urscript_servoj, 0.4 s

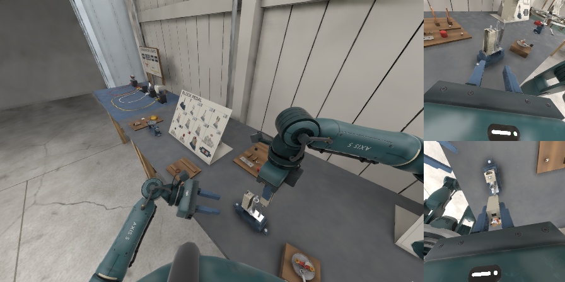R joints 78 58 -71 134 -87 101 40, 318 -203 198, -1 0 -100, 58 -82 0, 23. L joints 12 6 -24 101 -103 83 -68, 359 -62 94, -17 -93 -34, -98 19 -2, 40. Torso joints 446. Base. Camera 115 -12 548, 79 -11 -60, -14 -99 0
servoj([1.3687, 1.0165, -1.2446, 2.3463, -1.5265, 1.7621, 0.7049]) # right
rq_move(202) # right
servoj([0.2129, 0.1035, -0.4123, 1.7604, -1.7972, 1.4504, -1.1851]) # left
rq_move(162) # left
set_torso([0.446])
set_base([0.000, 0.000, 0.0000])

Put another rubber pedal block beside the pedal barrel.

servoj([1.3535, 1.0324, -1.2473, 2.3574, -1.5505, 1.7407, 0.6964]) # right
rq_move(255) # right
set_base([0.000, 0.000, 0.0004])
